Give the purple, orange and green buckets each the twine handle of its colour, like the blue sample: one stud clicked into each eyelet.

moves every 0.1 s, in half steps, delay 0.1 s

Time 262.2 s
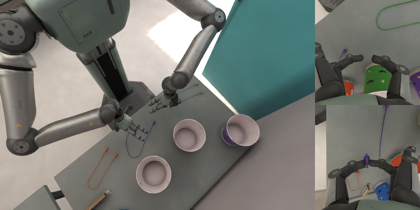C569 R461735296526592471588465467005t500488629i523592638m500510631r477596635e382650272 L514734333500600495600500503017t500519629i523398629m500483630r477398629e556638392

R469476460488500492500 L463508466510568507500e477472427
R469476460491500492500t500511493m500482488r500497502 L457512458507560507500e466488428
R472478463493500493500t500512492i500502498m500481487r500499500 L443522447504536504500e450510427
R473478467493500493500 L432530438e437520426
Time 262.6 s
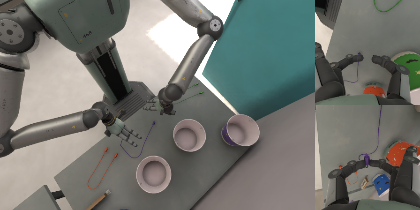C569 R455730288531588464586458470005t500488629i523593637m500510631r477593637e369641270 L505737324495600502592506462017t500519629i523398629m500483630r477398629e549636376

R478480471m500480486r500497502 L435538446
R479484475t500513491i500503498m500479485r500495503 L453542460
R484486479 L473544476
R489486485t500514491m500478484r500496502 L491540492
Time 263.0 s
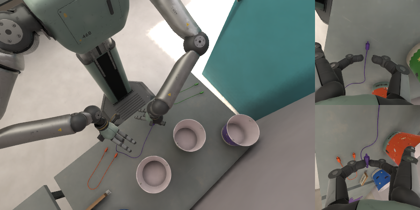C569 R450726281533587463585456471005t500488629i523592638m500510631r477589639e361634270 L494746314495600502592506462017t500519629i523398629m500483630r477398629e537641366

R495492493 L499524501
R499496499t500515490i500500499m500477483r500498501 L500508503
Ri500499500m500476482r500499501
hold
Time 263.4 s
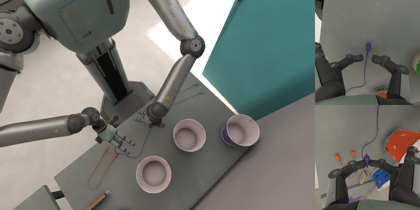C569 R450725280533587463585456471004t500488629i523593637m500510631r477587640e360633270 L494750314495600502592506462017t500519629i523398629m500483630r477398629e535643366

Rt500516489i500494504m500475481r500499501
Ri500493504m500474480r500498501
R500500506 L502496504
Rt500517487i500495503m500473478r500498501
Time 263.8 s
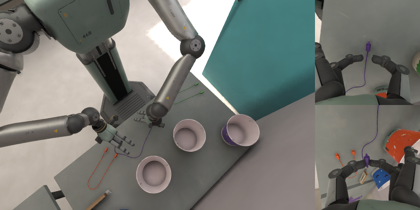C569 R450726280533587463585456471004t500488629i523587640m500510631r477585641e360633270 L494750314495600502592505462017t500519629i523398629m500483630r477398629e536643366

R500498506
Rm500472477r500498501
hold
Rt500518486i500498501m500471475
hold
Rt500519485i500498501m500470474r500498501
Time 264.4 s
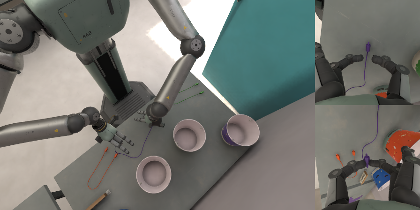C569 R450726281533587463585456471004t500488629i523583643m500510631r477583642e360634270 L494749314495600502592505462017t500519629i523398629m500483630r477398629e536643366

L499500504
Rt500520484i500498501m500469472r500498501 L500504506
L500506506
L500508506499502501500
Rt500521483i500498501m500468470r500498501 L500508506
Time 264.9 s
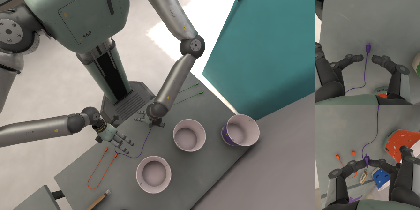C569 R450726281533587463585456471004t500488629i523581644m500510631r477581643e360634270 L494751315495600502592506461017t500519629i523398629m500483630r477398629e536644366

L500508506
Rt500522482i500498501m500467469r500498501 L499508504
L499508504
L500508506
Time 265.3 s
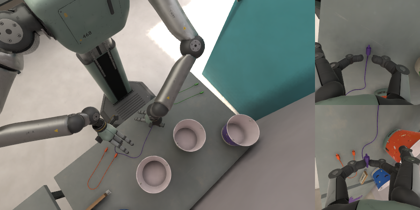C569 R450726281533587463585456471004t500488629i523579645m500510631r477580644e360634270 L494753315494600502592506461017t500519629i523398629m500483630r477398629e535645367

Ri500498500m500467468r500498501 L500508506500502500500
L500508503
L500508503
L500508503
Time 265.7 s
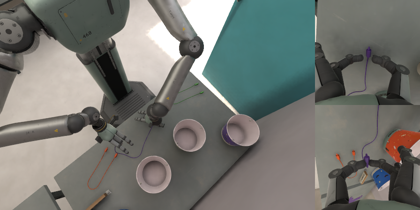C569 R450726281533587463585456471004t500488629i523577645m500510631r477578645e360634270 L494755316494600502592506460017t500519629i523398629m500483630r477398629e535646367

L500506503
L500504503
L500504503
L501506501
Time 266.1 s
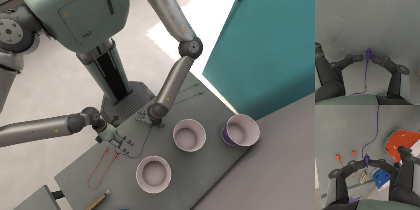C569 R450726281533587463585456471004t500488629i523577645m500510631r477578645e360634270 L494757316494600502592506460017t500519629i523398629m500483630r477398629e534647367

L501506501
L499506501
L499504501
L500504503
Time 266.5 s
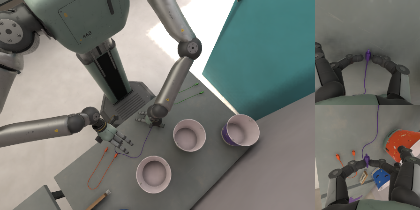C569 R450726280533587463585456471004t500488629i523577645m500510631r477578645e360634270 L494758316494600502592506460017t500519629i523398629m500483630r477398629e533647367

L500506503
L500498503
hold
hold
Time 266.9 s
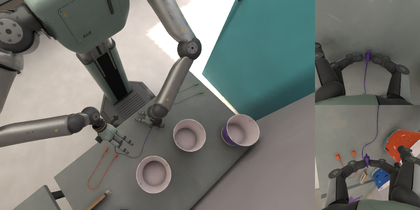C569 R450726281533587463585456471004t500488629i523577645m500510631r477578645e360634270 L494758316494600502592506460017t500518629i523398629m500483630r477398629e533647367

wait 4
Lt500496500m500504500
Lt500495500m500505500
hold
Lt500496500m500505500
Lt500501500m500502500
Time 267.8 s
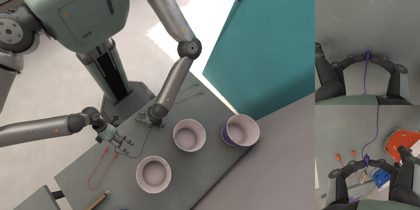C569 R450726281533587463585456471004t500488629i523577645m500510631r477578645e360634270 L494758316494600502592506460008t500514629i523398629m500488631r477398629e533647367

L499500504t500500499i500501501m500503498r500501501
Lt500498498i500505504m500505497r500505504
L500500503t500497498i500506505r500506505
Li500506505r500506505
L499500501i500506505r500506505
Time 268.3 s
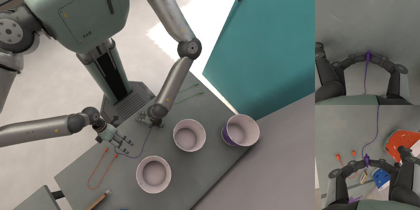C569 R450726280533587463585456471004t500488629i523577645m500510631r477578645e360634270 L494758316494600502592506460008t500515628i523402633m500489630r477402633e533647367

Li500505504r500505504
L500500503i500503502r500503502
hold
hold
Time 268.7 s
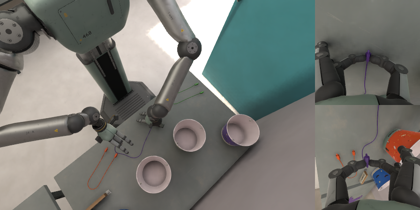C569 R450726281533587463585456471004t500488629i523577645m500510631r477578645e360634270 L494759316494600502592506460008t500514628i523407637m500489630r477408637e533647367

Li500502501r500502501
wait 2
R503492503501502499500 L500484503
R507484504 L502466504499498499500i500499499r500498499
R512478505503504497500 L507444507499494499500t500497499i500497498m500504499r500497498
R513476507503506497500 L516432512497484497500m500505498r500497498
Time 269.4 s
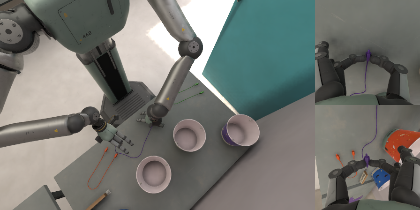C569 R451724281533587463584455470004t500488629i523577645m500510631r477578645e361633270 L494754316494600501592506461006t500514628i523407637m500490630r477407637e537645368

R513474507503506497500 L525426517493460493500t500496499m500506498
R516470506503508494500 L531424523488436492500t500495498m500507496
R517468505504510493500 L534430525484424494500m500508496
R517466505507512493500 L535438524480422495500t500494497i500501501m500509495e544472541
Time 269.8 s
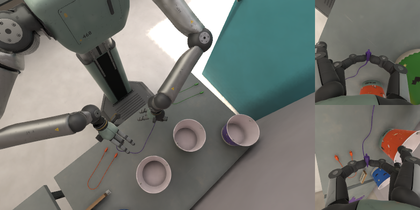C569 R454718281534587464580453464004t500488629i523577645m500510631r477578645e364633269 L500738319500600493600500495005t500513628i523405635m500490630r477405635e547641377

R519464506507512493500 L531446523480424498500m500510495r500501501e538466532
R519466506507512493500 L529448521477424501500t500493497m500511494e534472534
R517466505507512493500 L531452523478424504500e533468533
R519466506508512491500 L531452523475424507500t500492496i500502501m500512493e528472534
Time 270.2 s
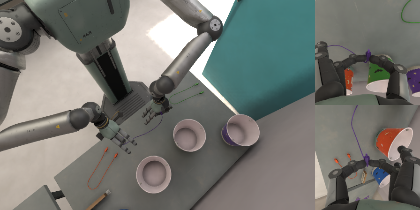C569 R458711282536586465574451454004t500488629i523577645m500510631r477578645e369633267 L507726323509598480586503550005t500513629i523406636m500490631r477406636e555634385

R519466506508512491500 L529452521473426508500t500492495m500513492e527468530
R516466506507512493500 L528454523472426510500e524470527
R519462506505512491500 L529454521469426513500t500491494i500501501m500515490e526478537
R520464508507512493500 L529454521467428516500e523470534
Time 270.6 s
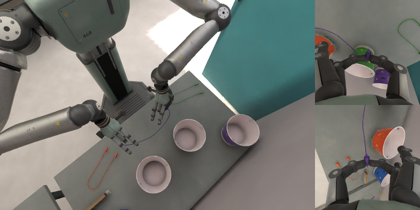C569 R462703283539586466566449445004t500488629i523577645m500510631r477578645e374631265 L514716327517593468546521586005t500513629i523408637m500490631r477406636e560628392

R520464505507512493500e532474486 L532452521465430517500t500490494i500501501m500516489r500501501e520470535
R520462505507510493500e532462483 L531452523465432520500e517482543
R517464505505508494500e532462486 L532450524464434521500t500489493i500502501m500518488r500501500
R514468508506508497500e533464484 L535446524463436523500r500499499
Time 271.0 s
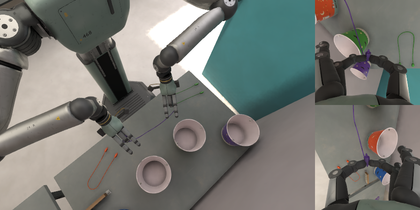C569 R466696284541585468558448437004t500488629i523577645m500510631r477578645e380624261 L521706331525586456494547588004t500513629i523408638m500490631r477406637e565623401

R514472508e531468487 L538440527461438524500i500502501m500519487r500499499
R514474505501502499500e525472490 L539438528461444524500t500488492m500520486r500503502
R513478504e520496496 L536442525472460518500
R507482504e509518502 L529452521486480509500e508490551
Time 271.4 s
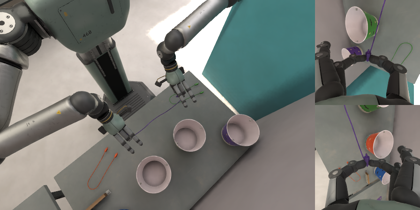C569 R469690284541585468555449434004t500488629i523577645m500510631r477578645e386619260 L530693336532577446451563560004t500513629i523411639m500490631r477408637e568619416

R504488501e502518504 L517470511494492503500t500487491i500502501m500521484r500502501e503502532
R500496500 L504492504e499504513
Lt500486490i500502501m500523483r500502501
Lr500503502
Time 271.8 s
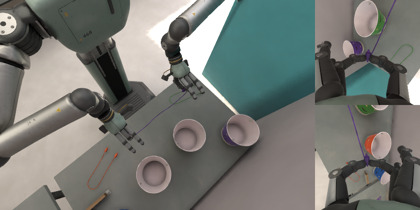C569 R470688284541585468555449434004t500488629i523577645m500510631r477578645e387622260 L533688338534576445446564555004t500512629i523412640m500490631r477411639e568619420

Lt500485490i500501501m500524482
hold
R497496503 Lt500484489i500502501m500525480r500502501
R497496503
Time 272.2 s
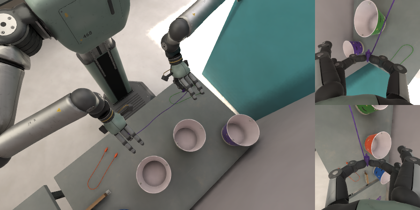C569 R470688284541585468555449434004t500488629i523577645m500510631r477578645e387622260 L533688338534576445446564555004t500512629i523413641m500490631r477413641e568619420

Lt500484488i500502501m500526479r500502501
hold
Lt500483488i500501501m500527478
hold
